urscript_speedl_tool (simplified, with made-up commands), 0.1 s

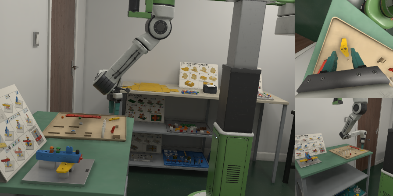R -170 474 1874, 0 100 0, 66 0 -75, 44. Base. Camera 528, 1 20 98, 100 -7 0

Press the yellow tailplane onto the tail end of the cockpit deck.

speedl(in_tool([0.000, -0.001, 0.044, -0.06, 0.18, -0.01]), a=5)
rq_move(136)
set_base([0.000, 0.000, 0.00])
